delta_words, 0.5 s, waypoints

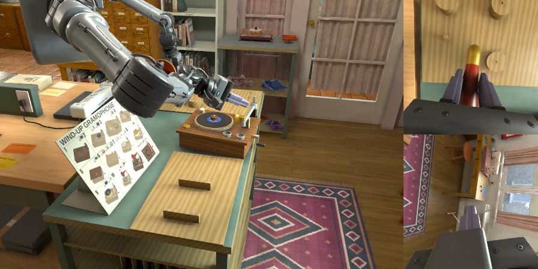R 130 453 1022, 85 47 24, 43 -88 20, 0. L -145 610 1743, 10 96 27, 94 0 -34, 32. Base. Camera 798, 0 49 87, 100 1 0

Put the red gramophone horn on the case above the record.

R right 0 L right 138 up 51 near 124 tipnear 1 cw 13 close 31 B500500500
